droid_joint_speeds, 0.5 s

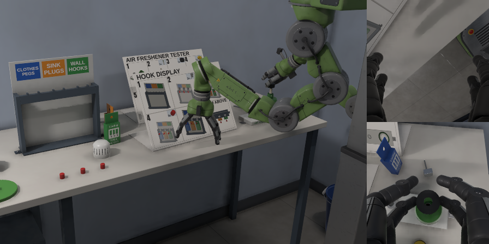R joints -12 -20 44 106 149 102 -122, 552 -96 174, 71 16 -69, 22 -98 0, 26, tips 18 -21 146, 18 21 147, -18 23 147, -18 -24 147. L joints 38 -33 68 83 67 -154 76, 350 397 76, 7 0 -100, -67 -74 -5, 126, tips 18 74 147, 18 -74 147, -18 -74 147, -18 74 147. Torso joints 737. Base. Camera -831 1150 691, 80 -47 -37, -49 -87 3

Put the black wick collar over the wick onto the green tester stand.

[0.00, -0.04, -0.10, 0.02, 0.07, -0.17, 0.07, 0.80, 0.000, 0.000, 0.000, 0.000, 0.000, 0.000, 0.000, -0.004, -0.002, 0.000, 0.004, -0.002, 0.00, 0.00, 0.00, 0.00, 0.00, 0.00, 0.00, 0.00, 0.000, 0.000, 0.000, 0.000, 0.000, 0.000, 0.000, 0.000, 0.000, 0.000, 0.000, 0.000, 0.000, 0.000, 0.000, 0.000]
